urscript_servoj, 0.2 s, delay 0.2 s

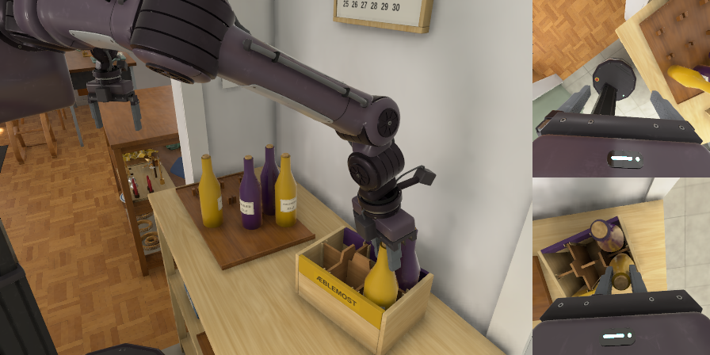R joints 69 89 -101 72 -46 6 102, 384 -671 196, 22 -11 -97, -42 -91 0, 28. L joints 129 19 -137 137 -43 6 -136, 305 107 304, 0 0 -100, 49 -87 0, 110. Torso joints 913. Base. Camera -167 -887 660, 65 60 -47, 67 -74 -3
servoj([1.2113, 1.5551, -1.7577, 1.2492, -0.7945, 0.1083, 1.7777]) # right
rq_move(189) # right
servoj([2.2571, 0.3325, -2.3995, 2.3871, -0.7442, 0.0972, -2.3788]) # left
rq_move(0) # left
set_torso([0.913])
set_base([0.000, 0.000, 0.0000])

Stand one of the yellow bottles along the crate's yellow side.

servoj([1.2022, 1.5460, -1.7619, 1.2389, -0.7778, 0.1083, 1.7808]) # right
rq_move(131) # right
servoj([2.2563, 0.3318, -2.3995, 2.3858, -0.7441, 0.0976, -2.3790]) # left
set_base([0.000, 0.000, 0.0001])
